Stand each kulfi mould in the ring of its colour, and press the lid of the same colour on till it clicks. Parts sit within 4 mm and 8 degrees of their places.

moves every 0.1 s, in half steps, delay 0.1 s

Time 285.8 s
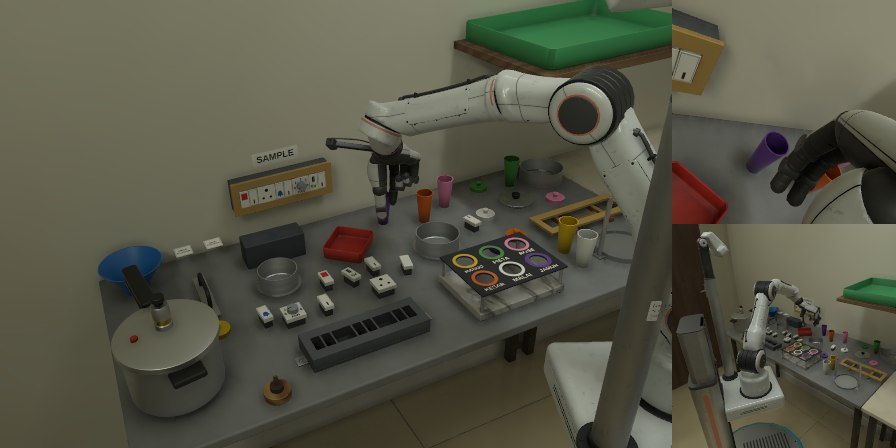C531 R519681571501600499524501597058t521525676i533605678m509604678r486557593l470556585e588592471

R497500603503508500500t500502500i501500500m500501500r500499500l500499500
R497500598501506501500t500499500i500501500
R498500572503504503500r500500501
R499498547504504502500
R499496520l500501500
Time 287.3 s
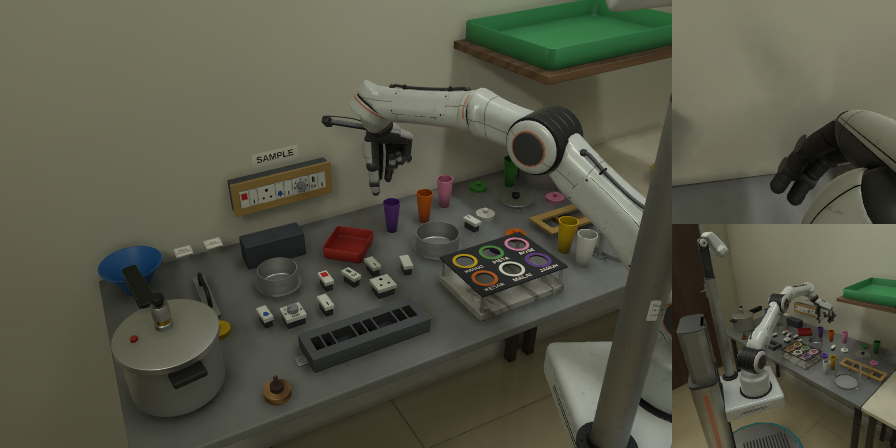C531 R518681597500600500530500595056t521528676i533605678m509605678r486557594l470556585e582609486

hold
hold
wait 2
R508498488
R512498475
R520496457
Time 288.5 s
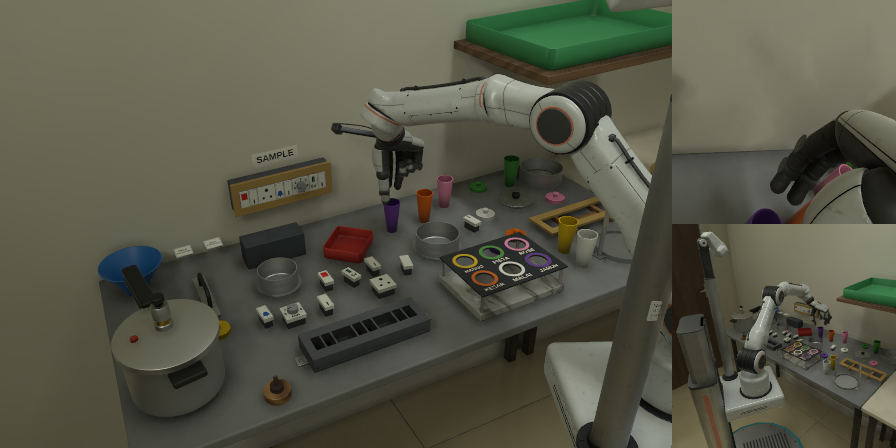C531 R523681585500600501530500595056t521528676i533605678m509605678r486557594l470556585e588596477

hold
hold
R506506500
R508516503
R510534505
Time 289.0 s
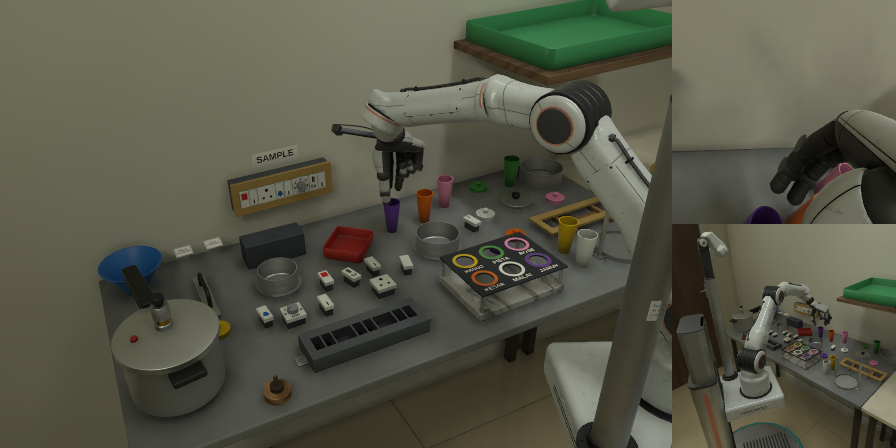C531 R524682585500600500530500595056t521528676i533605678m509605678r486557594l470556585e588596477

R507542505t500502500i500498500m500498500
R506540500t500508500i500492500m500492500
R504524499t500511500i500489500m500488500
R501508499t500510500i500488500m500488500
R501500499t500508500i500495500m500495500
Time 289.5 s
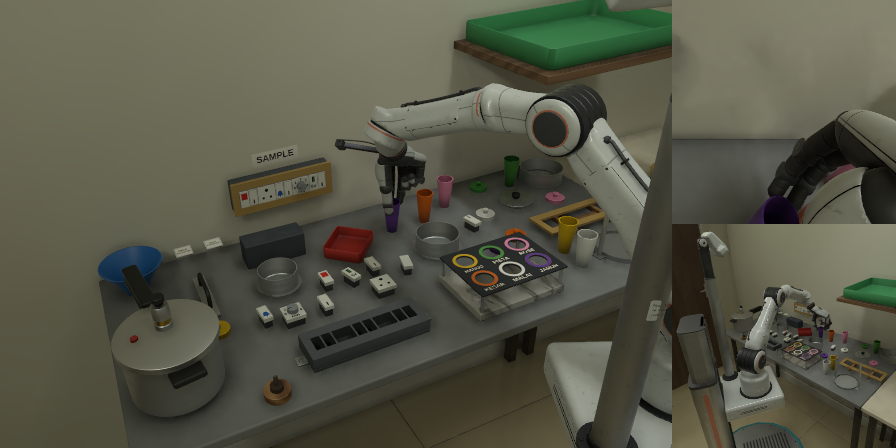C531 R525692586500600500530500595038t521536676i534596678m509595678r486557594l470556585e587598479

Rt500499500i500500499m500501500
Rt500504499i500499499m500500499r500500498l500500498
R501496499t501506498i499497499m500497498r500500496l501500496
R501482499m500497499r500500496
R504462496t501506499i499495500m500496500r500500496l501501496
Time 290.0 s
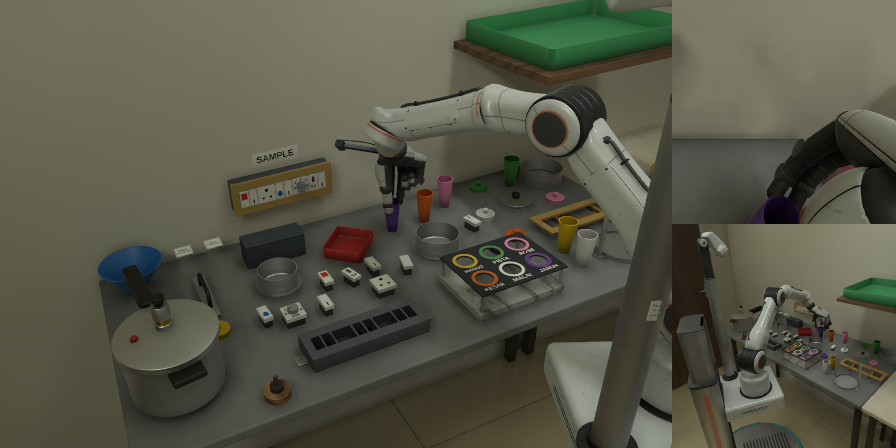C531 R525691586500600500530500595035t521537676i534595678m509593677r486557591l470556582e587598479

R516436485m500496499r500500496l501501496
R532420470r500501496
R553428454499504501500t500507499r500501496l500501497
R569446442497508500500i500497499m500498500r500501496l500501497
R578464434499514499500
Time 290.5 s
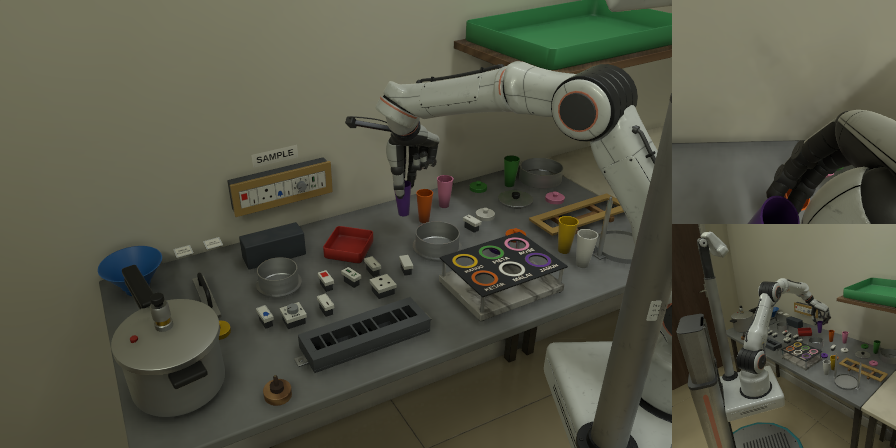C531 R535674577499600500533500594035t521537677i534594678m509592678r486557584l470558576e597585469

R581476431499516499500r499501497l500501497
R582484430499514499500
R582488430497514497500m500497499r499502498l500501498
R585488427497514497500
R584490429497512497500
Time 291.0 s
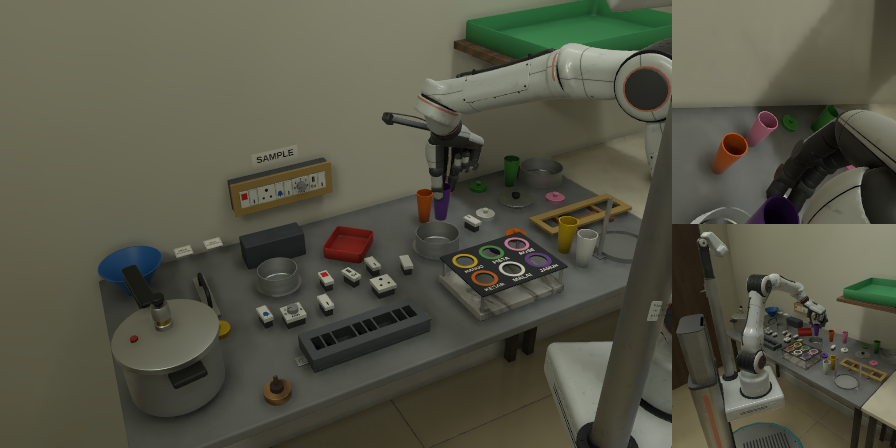C531 R554669560499600501544500590035t521537676i534594678m509593678r486559581l469559573e610575456

R582490430497512497500i499496499r500502499
R582490430497512497500
R582488430499512499500
R587488429499514499500
R585490430497516497500
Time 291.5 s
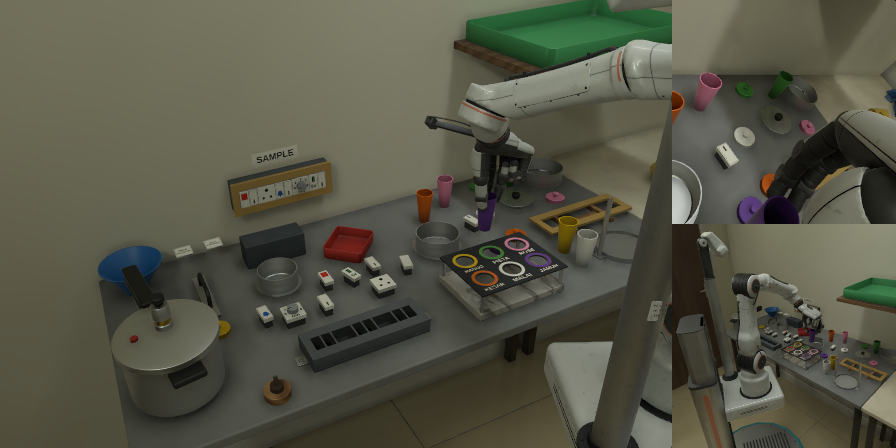C531 R576666541499600501554500584035t521537677i534594678m509593678r486561580l469559572e626569438

R582494430497518497500
R581500431497516497500
R575504437496510498500
R556512454
R535518473
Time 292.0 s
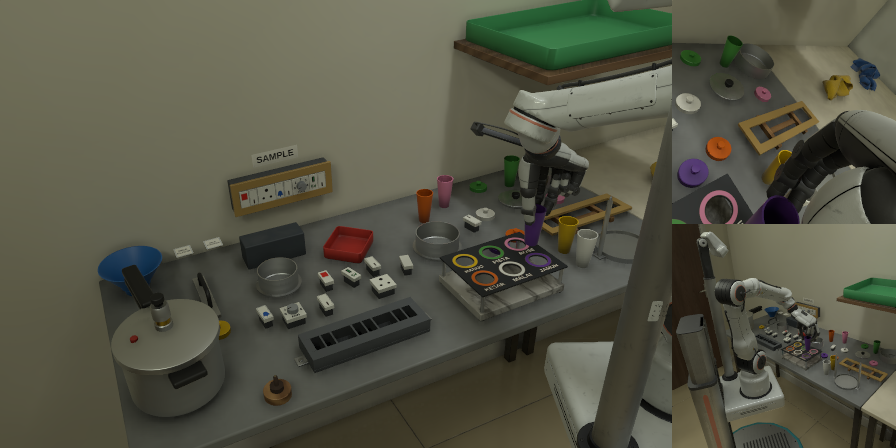C531 R597666523499600501564500577035t521537677i533594678m509593678r486561580l469559572e642570419

R515514489
hold
hold
hold
hold
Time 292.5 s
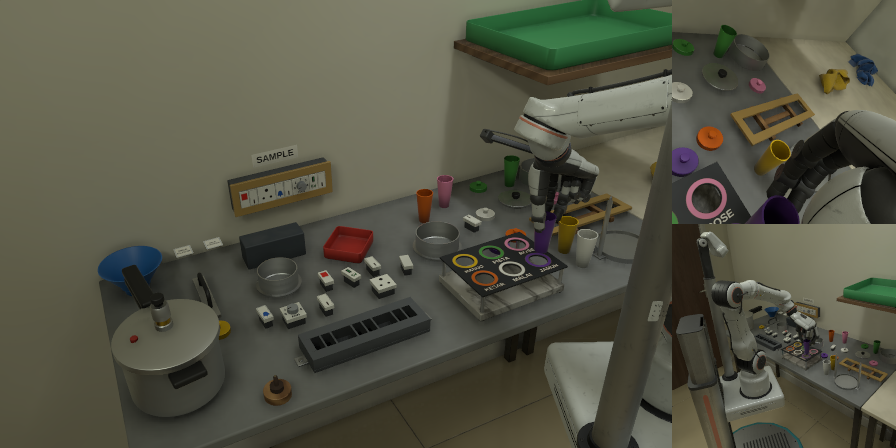C531 R600668521500600499564501577035t521537677i533594678m509593678r486561580l469559572e644571416

R503502500
hold
hold
hold
R499516499
R497536497
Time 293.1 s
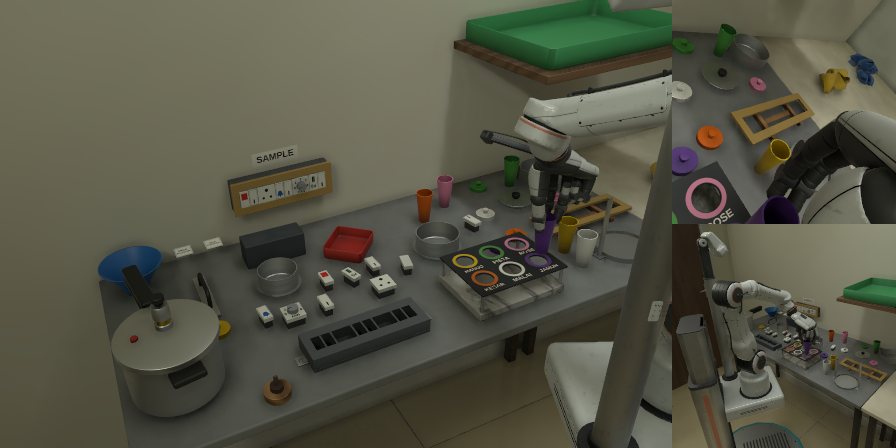C531 R600669521500600499564501577035t521537677i533594678m509593678r486561580l469559572e644571416

R497560497
R500572497t501505499i500497499m500498499
R501564499t500502500i500499500m500499500
R503542500t500499500i500501500m500501500
R503518500t500499500i500501500m500502500
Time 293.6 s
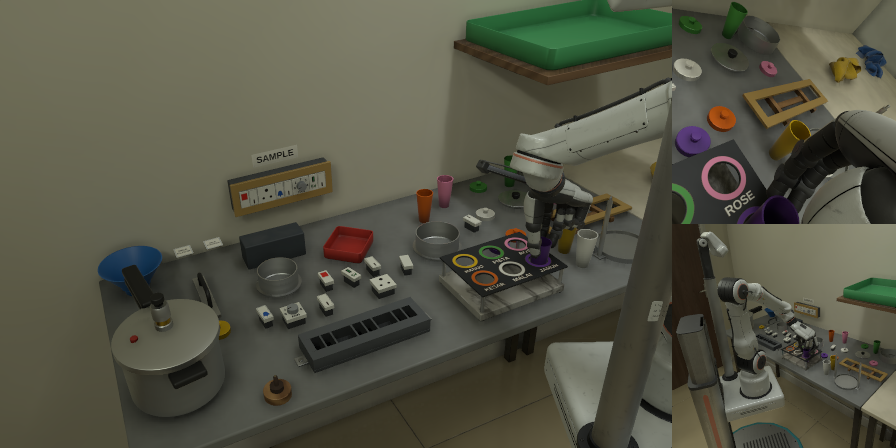C531 R599686521500600499563501577037t521536677i534594678m509593678r486561580l469559572e639569423

Rt500498500i500502500m500502500
Rt500498500i500503500m500503500
Rt500495500i500506500m500507500r500499502l500499502
Ri500506500m500507500r500498506l501497504
Rt500498500r500499504l501497507
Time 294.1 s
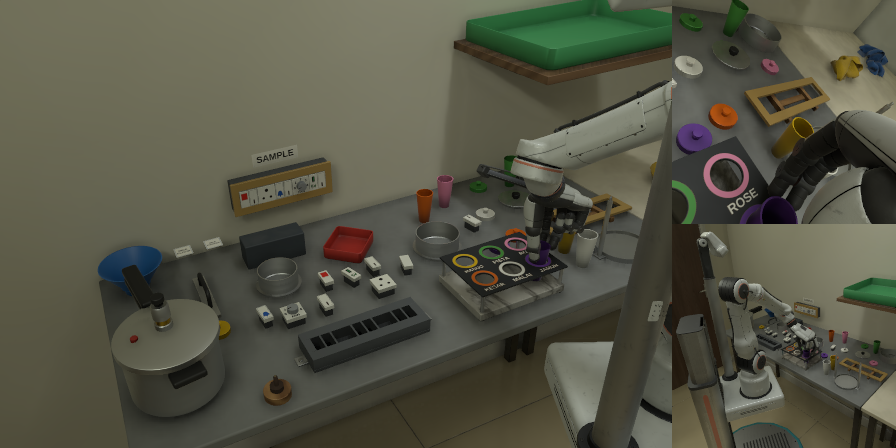C531 R599686521500600499564501577049t521531677i534601678m509601678r486559583l469557575e639569423

Rr500498509l501499505
R500496500l500500503
R500482500r500499506l500500502
R500460503r500500503l500500502
R497434514l501500502
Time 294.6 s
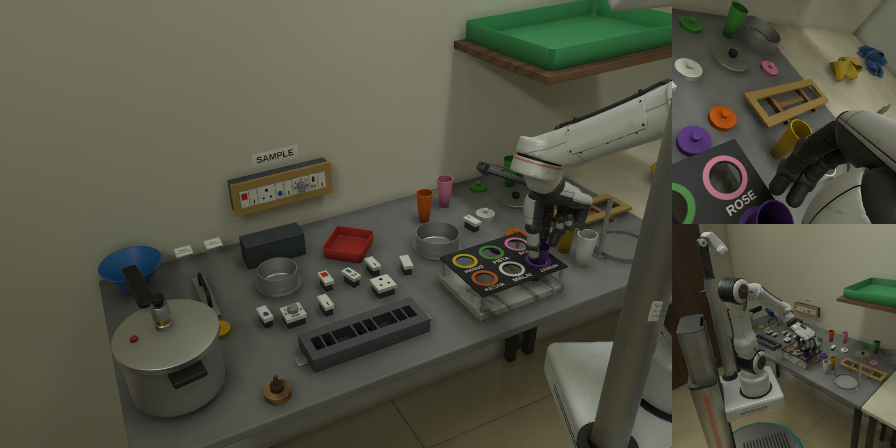C531 R599684521500600499564501577050t521531677i534602678m509602678r486557592l469556581e639569422

R490420531t500497500i500502500m500503500r500500501l501500502
R476434560i500503500l501500502
R466462585500498500500l500500502
R462488600501496499500
R460504602501494499500
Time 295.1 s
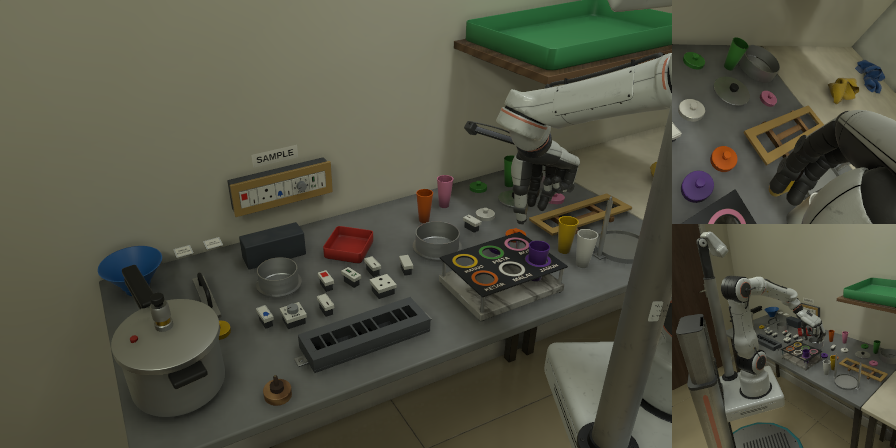C531 R592668538500600499562501578056t521528677i534605678m509605678r486557593l469556584e632569430

R460512602
R460516602503496500500
R461518603504496502500
R462518600504496502500
R462516600504496502500
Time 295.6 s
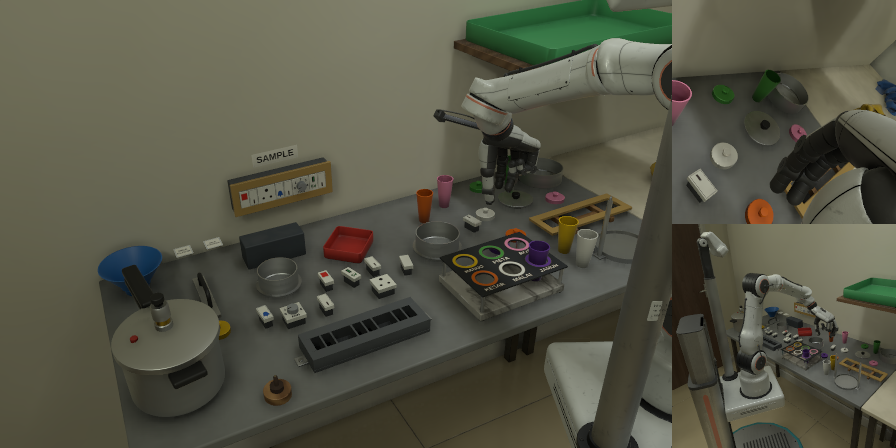C531 R583672563501600498560501580056t521528677i534605678m509605678r486557593l469556584e620571450

R460516602504496502500
R462516600503496503500
R462516597503494503500
R462516600
R462516600504496502500
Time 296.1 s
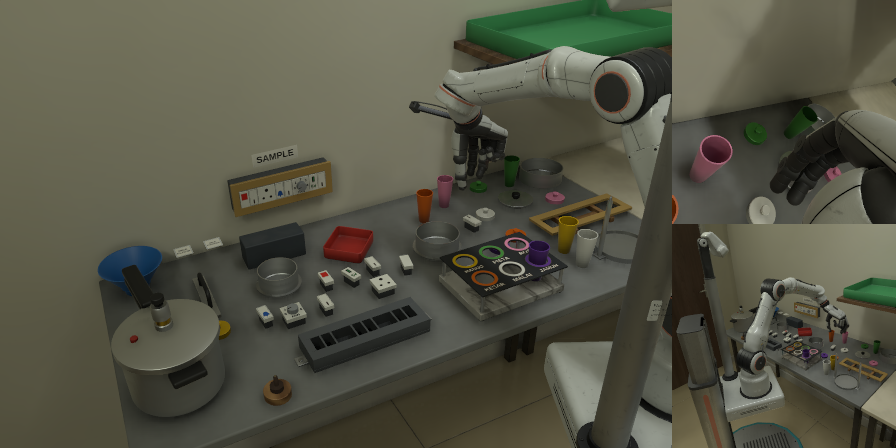C531 R571677593500600498556501583056t521528677i534605678m509605678r486557593l469556584e606586476

R460518599504496502500
R465516592504496502500
R473512568
R484506545504498502500
R493502520
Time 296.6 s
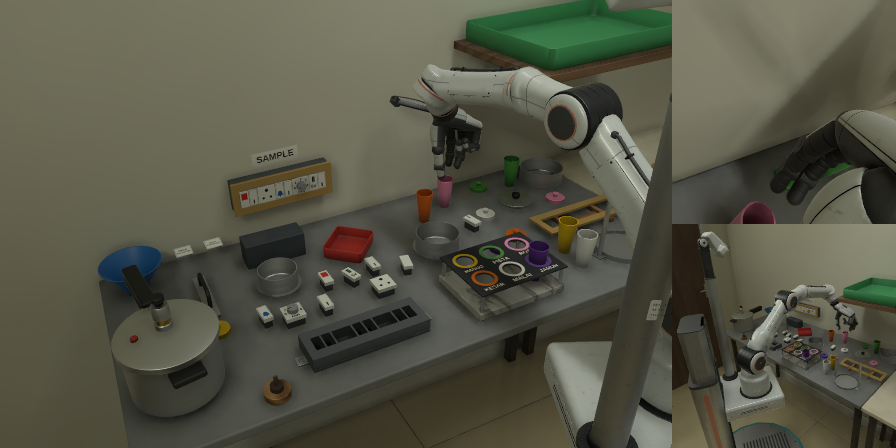C531 R563681614500600499554501584056t521528677i534605678m509605678r486557593l469556584e598604493

hold
R501498499
hold
hold
R503506497
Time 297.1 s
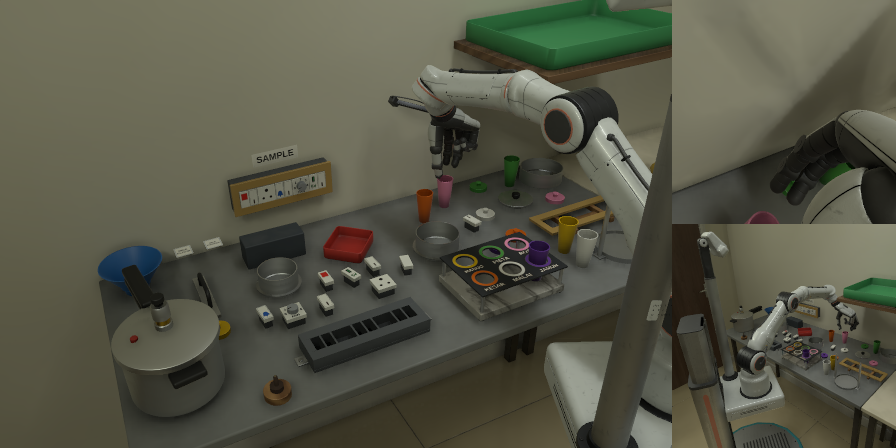C531 R563681615500600500554500584056t521528677i534605678m509605678r486557593l469556584e598604493

R503518497
R504534496
R504542496t500504500i500495500m500496500
R503534497503500500500t500510500i500490500m500490500
R501520499t500513500i500487500m500487500
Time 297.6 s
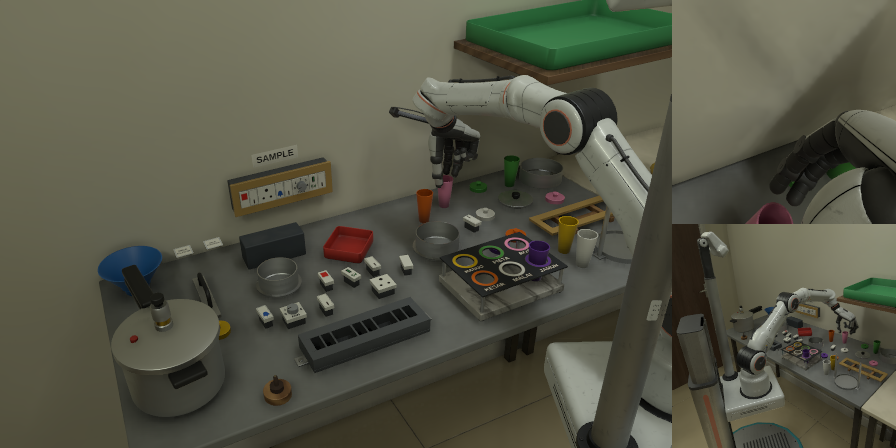C531 R563689615500600500554500584051t521530677i534602678m509603678r486557593l469556584e598605494

R501508499t500501499i500498499m500498499
Rt501504499i499498499m500498499r500500499l501500499
Rt501507498i499498499m500498498r500500496l501501496
Ri500496500m500496499
Rr500500496l501501496
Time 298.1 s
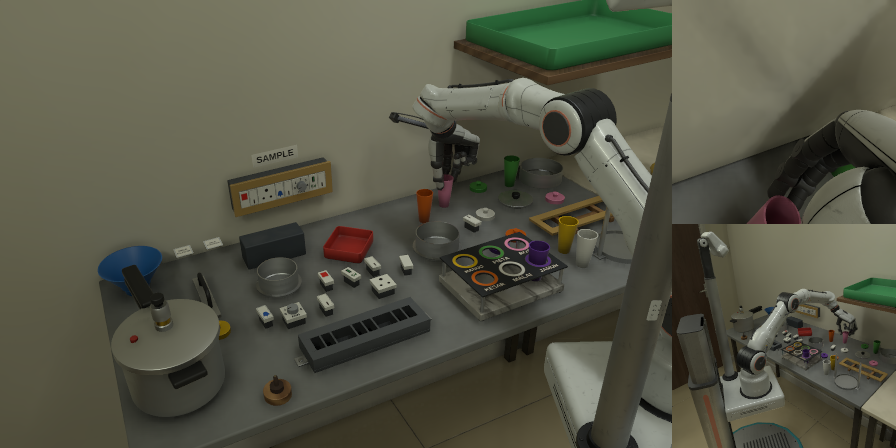C531 R563691615500600501554499584036t521538676i533595678m509595677r486557591l470557581e597605494

Rr500500496l501501497
R502496496i499496499r500500496l501501497
R502494496r500501496l500501497
Rt500506499r500501496l500500497
R503496497t500505499i500497499r499501496l500501497
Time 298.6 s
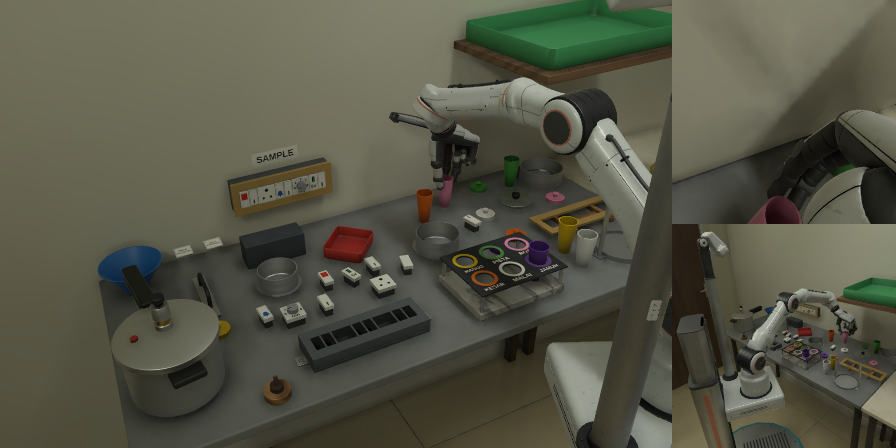C531 R563691615500600501554499584035t521538676i533594678m509595677r486558584l470558576e598605494

Rt500504500i500498500m500498500r499501497
Rr499502499
R503486497l500499501
R503470494r500501501
R510456472
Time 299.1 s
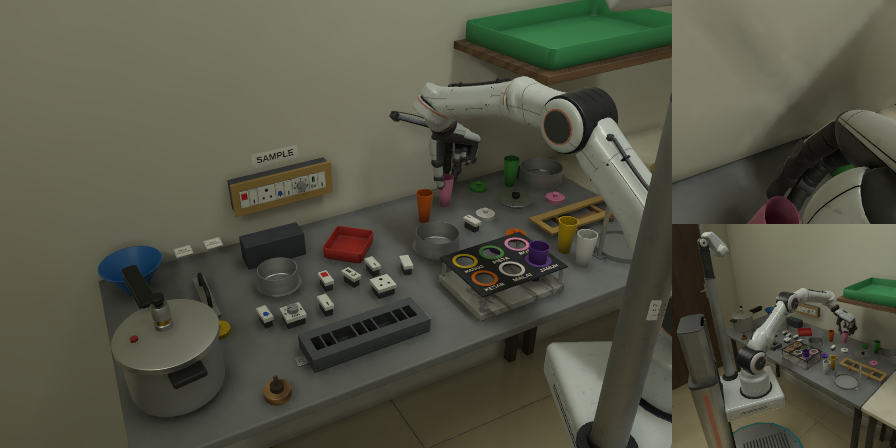C531 R563688614500600501554499584036t521538677i534594678m509595678r486560582l469558575e598604493

R523452439500498500500
R534454412500494500500
R537460404499490499500t500505499
R540468401497488500500i499497499m500497499r500500499
R540472401497488500500t500506499r500501498l501501499
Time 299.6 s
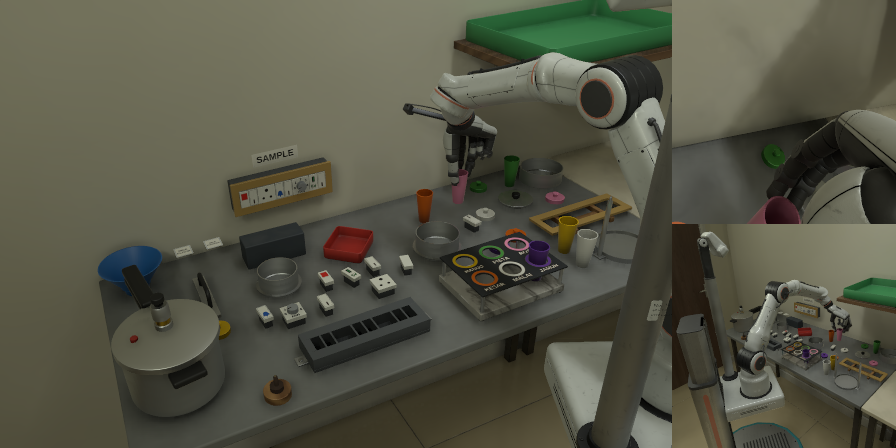C531 R570678595500600502549498587035t521538677i534594678m509595678r486560582l469558575e605587478

R540472398497490500500l500501498
R539472397497490500500t500508498i500495499m500496499r500501498
R539472397497490500500
R538474400497490497500
R538474400497490497500
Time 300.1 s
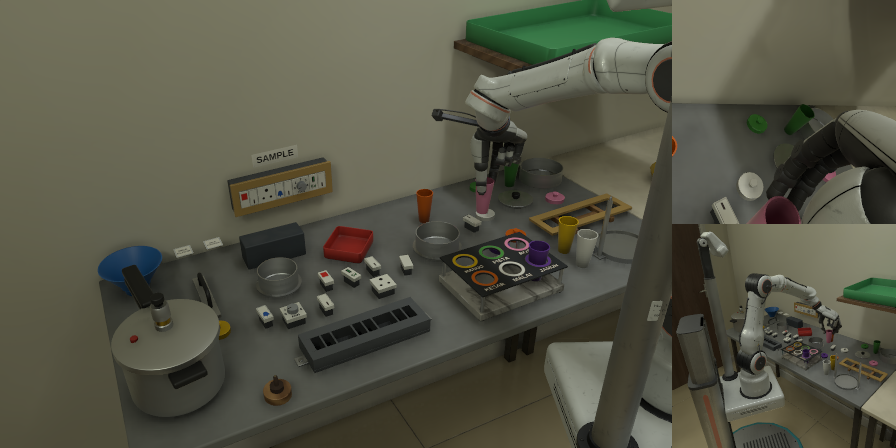C531 R580671568499600502540498592034t521538676i534593678m509595678r486561580l469559573e619572453

R538474400497488500500
R540478398497488500500
R540486401496490498500
R530498421496494498500
R521510449
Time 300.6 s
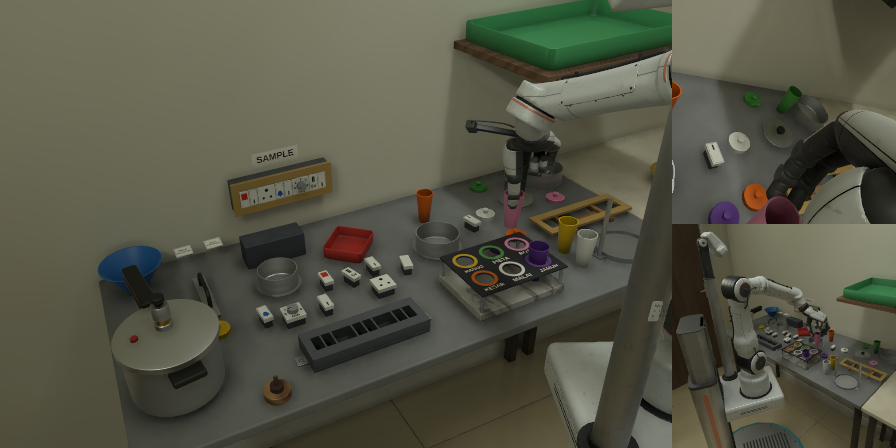C531 R589666542500600502531498595034t521538676i534593678m509595678r486561580l469559573e635569426

R511512474
hold
R500500500497500500500t501507499i499496499
R501500501t501505499i499497499m500497499r499500501l501500501
hold
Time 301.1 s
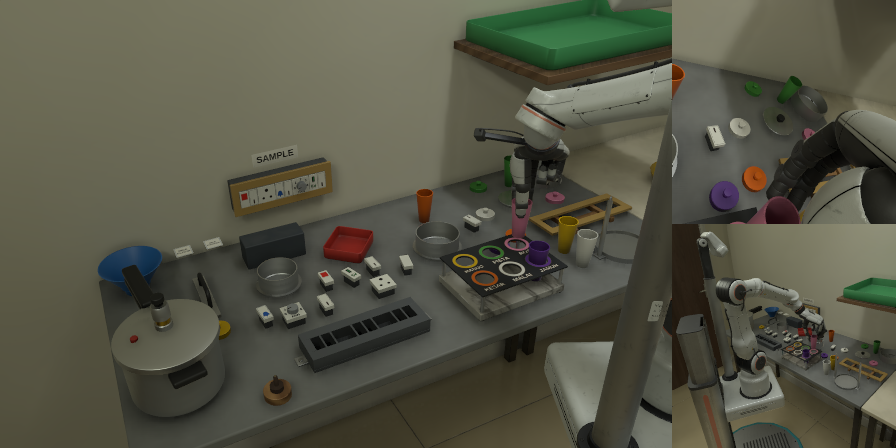C531 R591668537500600501530499595035t521538677i534593678m509594678r486561580l469559573e639569421

R503510500r500499502l501499502
R503528500
R503552500
R501574501
R501572501t500503500i500499500m500499500
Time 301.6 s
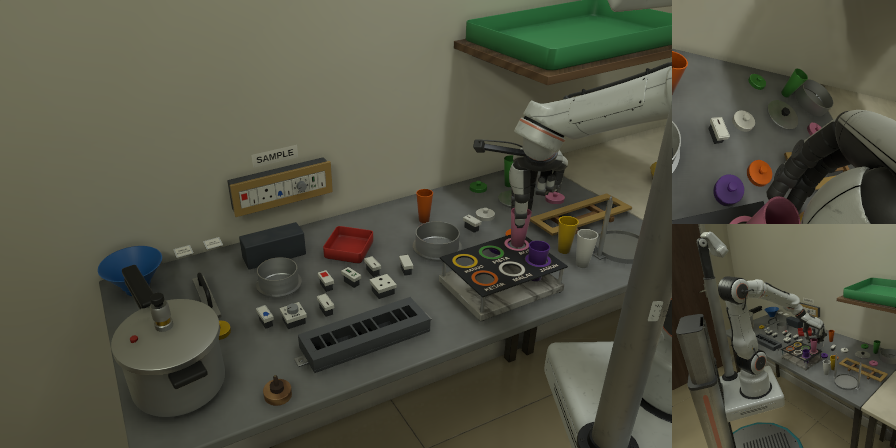C531 R591676537500600500530500595035t521538677i533593678m509594678r486560582l469558575e637569423

R501556499t500499500i500501500m500501500
R503530497
Rt500498500i500502500m500502500
Rt500498500i500502500m500502500
Rt500497500i500503500m500504500
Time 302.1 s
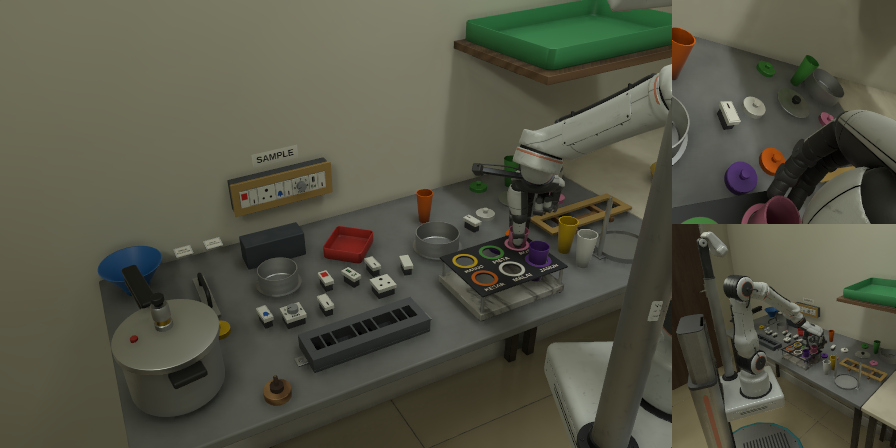C531 R591686537500600501530499595040t521535677i534596678m509597678r486560582l469558575e634569429

Rt500496500i500506500m500506500r500498504l501498503
Rr500498507l501497504
R500500500r500500505l501497504
R501500501r500501505l501498504
R501500501r500500503l501500502
